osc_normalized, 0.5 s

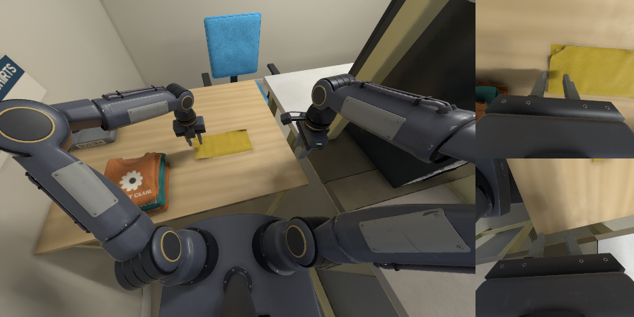R 336 -247 138, 0 0 -100, 100 1 0, 40. L 475 140 44, 0 0 -100, 13 -99 0, 33. Base. Head -5 58. Camera 41 -6 586, 53 -5 -85, -9 -100 0

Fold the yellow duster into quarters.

[0.000, 0.000, 0.000, 0.000, 0.000, 0.000, 0.27, 0.003, 0.000, -0.179, 0.000, 0.001, -0.008, 0.40, 0.000, 0.000, 0.000, 0.000, 0.000]
